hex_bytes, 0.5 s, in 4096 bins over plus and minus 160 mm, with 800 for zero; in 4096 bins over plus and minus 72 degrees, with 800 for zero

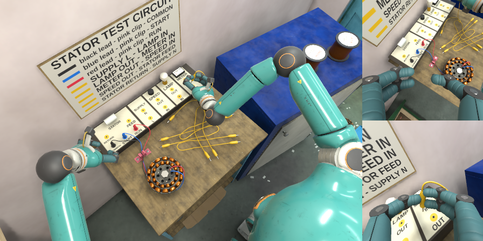R 26 838 651, -31 19 93, 90 38 22, 3, tips 0 -11 130, 12 9 131, -12 10 131. L -263 725 281, 14 86 50, 94 4 -34, 29, tips 0 24 130, 12 -23 131, -12 -22 131. Base. Camera 942, -3 88 46, 100 3 0

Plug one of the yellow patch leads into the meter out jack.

7CB84B83685E8955A0FED800800800800800800800800800800800800800800800C43800800800800800800800800800800800800
